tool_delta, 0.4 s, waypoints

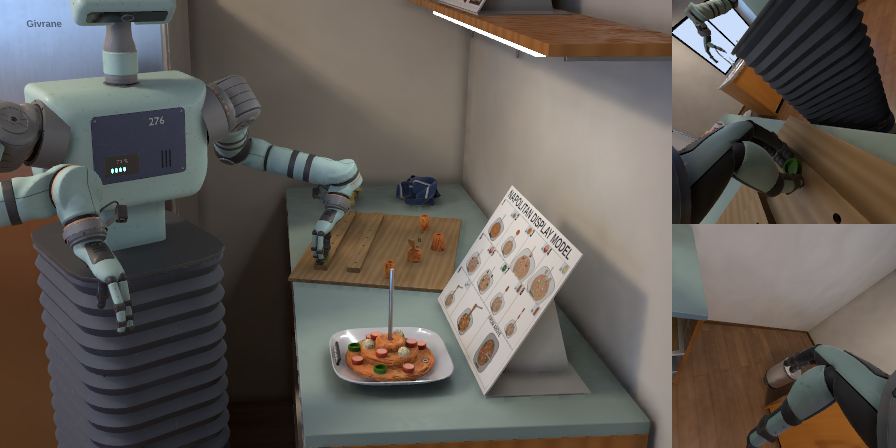R -337 536 1162, 0 100 0, 59 0 -81, 81, tips 13 -10 103, 18 89 104, 3 90 105. L -29 716 1895, 0 100 0, 41 0 91, 20, tips 13 -22 105, 18 -54 105, 3 -53 106. Base. Camera 752, 0 32 95, 100 0 0

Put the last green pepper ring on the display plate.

R500500500t500500500i500500500 L500500493500500500484t501492498i500504499m500503499 B500500500
